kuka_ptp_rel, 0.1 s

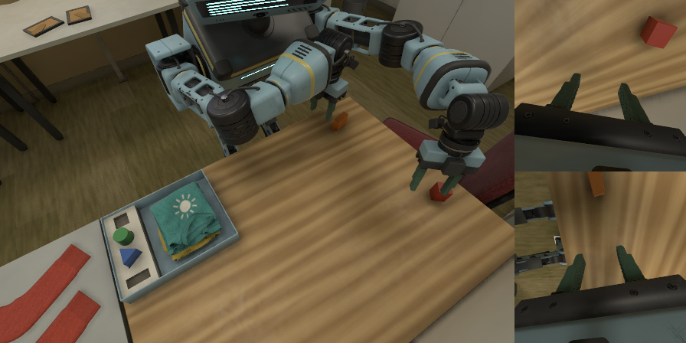R joints 137 -1 -82 101 102 -96 2, 377 87 888, 0 1 -100, 98 19 0, 50. L joints 137 12 -96 41 103 -81 -15, 736 138 881, 19 -17 -97, 69 72 1, 60. Torso joints 253. Base. Camera 812 -366 1456, -51 24 -83, 51 86 -6

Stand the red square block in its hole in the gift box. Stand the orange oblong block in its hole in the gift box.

R: PTP_REL {A1 0.01, A2 -0.05, A3 -0.01, A4 -0.04, A5 0.00, A6 -0.01, A7 0.01}
L: PTP_REL {A1 0.01, A2 0.07, A3 0.00, A4 0.09, A5 0.00, A6 0.01, A7 0.02}
SET_base({forward 0.0, left 12.5, turn_left -0.08})
